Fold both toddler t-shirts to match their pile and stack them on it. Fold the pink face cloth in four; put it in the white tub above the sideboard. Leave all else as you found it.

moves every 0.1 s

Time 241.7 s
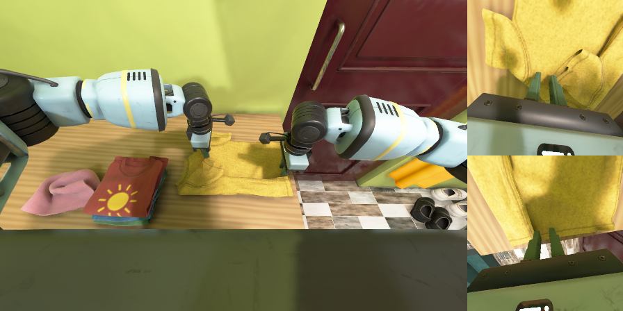C556 R540616312500600500502500600018e612555283 L476616329500600500498500400018e409541297 E500556

R500486515 L500486508
R500486514 L500486507
R500486513 L501486506
R501487511 L501487505
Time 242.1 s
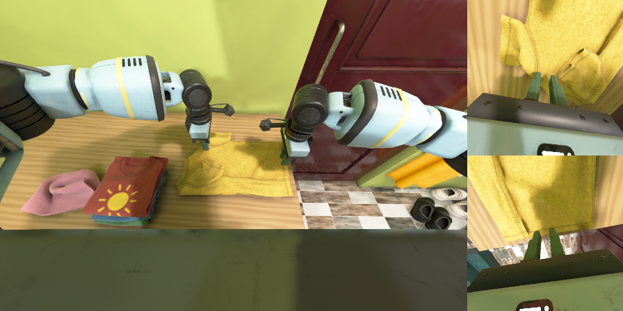C556 R540610318500600499502501600018e610552285 L476610333500600500498500400018e410538297 E500556

R501492507 L500492502
R500497502
L500500500
hold
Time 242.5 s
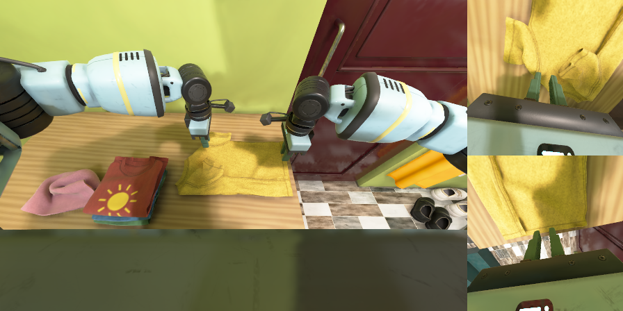C556 R540608320500600500502500600018e610551286 L476608333500600500498500400018e410537297 E500556

R500500501500500500522 L500500501500500500522
R500500506 L499499505
R501499513 L499499511
R501499518 L499498516
